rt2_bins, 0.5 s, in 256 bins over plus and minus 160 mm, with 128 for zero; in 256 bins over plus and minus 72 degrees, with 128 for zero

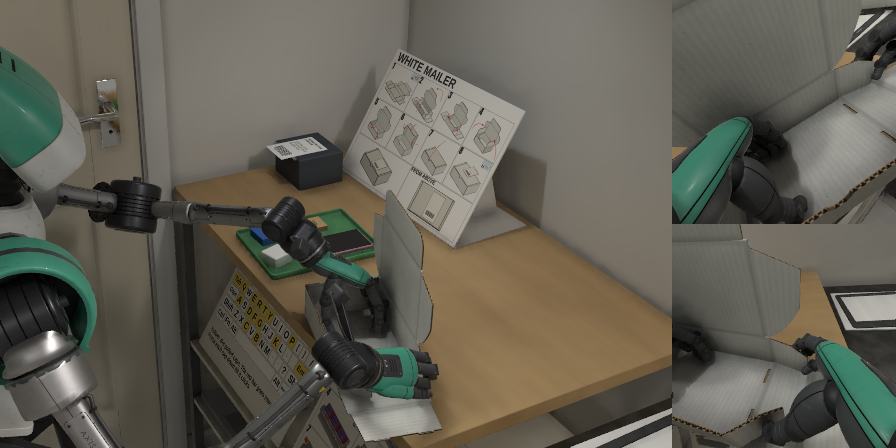R 587 -251 863, 10 62 -78, 98 -18 -1, 95, tips 14 9 125, 22 121 113, 4 118 118, -12 102 121, -27 110 98. L 618 -80 839, -3 -28 -96, -96 29 -5, 63, tips 17 -9 124, 21 -87 125, 4 -87 125, -13 -89 121, -27 -89 109. Base. Camera -13 -1390 1834, 36 80 -48, 92 -40 2

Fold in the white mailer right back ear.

0 137 90 129 126 128 129 126 129 145 128 128 112 135 128 117 133 128 121 131 128 121 133 128 128 128 128 128 128 81 128 128 128 128 128 128 128 128 128 128 128 128 128 128 128 128 128 128
